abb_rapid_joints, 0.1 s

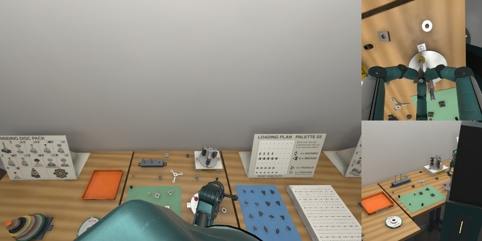R joints -30 -16 122 -17 -70 -153, 324 107 936, 0 0 -100, -100 -8 0, 15, tips 0 -17 136, 13 7 136, -13 8 136. Torso joints 833. Base. Head 50 46. Camera 82 61 1729, 45 53 -72, 76 -65 0
MoveAbsJ [-30.3,-15.8,121.6,-17.3,-69.9,-153.3], vmax, fine, tool0;
g_MoveTo 14.9;
Set_thumb [0.0,-17.0,135.5];
Set_index [12.9,7.4,135.8];
Set_middle [-13.3,7.7,135.9];
Set_torso [833.0];
Set_base [0.0,0.0,0.0];
Set_head [49.8,46.0];

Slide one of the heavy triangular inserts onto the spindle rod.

MoveAbsJ [-30.3,-16.3,115.6,-18.2,-63.5,-151.1], vmax, fine, tool0;
g_MoveTo 0.3;
Set_thumb [0.0,-12.9,133.2];
Set_index [7.9,2.5,131.8];
Set_middle [-8.4,2.7,131.9];
Set_head [49.7,46.0];
